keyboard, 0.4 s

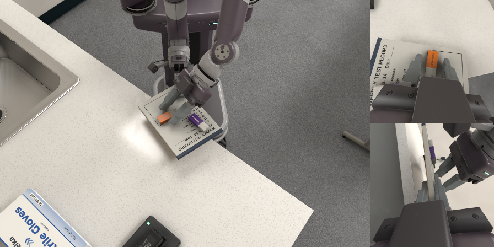R -21 782 566, 3 -3 -100, -1 -100 3, 14. L -49 757 492, -65 64 -40, -52 0 85, 44. Camera 1739, -1 86 52, 100 1 0

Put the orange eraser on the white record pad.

R> a1 f10 s1 x14 L> a1 f1 s1 i1 l3
